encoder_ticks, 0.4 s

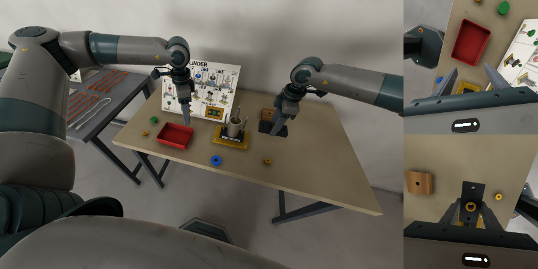R joints 93 36 -95 101 -88 86 -25, 616 -178 114, 0 0 -100, -100 1 0, 58. L joints 101 44 -99 114 -84 86 8, 549 215 153, 0 1 -100, 88 48 0, 80. Torso joints 724. Base. Head 16 51. Camera 130 21 583, 60 17 -78, 27 -96 0
3107,2460,966,3191,1042,3031,1762,58,3194,2553,925,3350,1093,3028,2140,80,724,0,0,2048,2226,2629

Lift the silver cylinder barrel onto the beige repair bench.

3029,2508,935,3174,969,2963,1705,48,3223,2395,962,3251,1150,3053,2087,80,725,0,0,2048,2225,2629
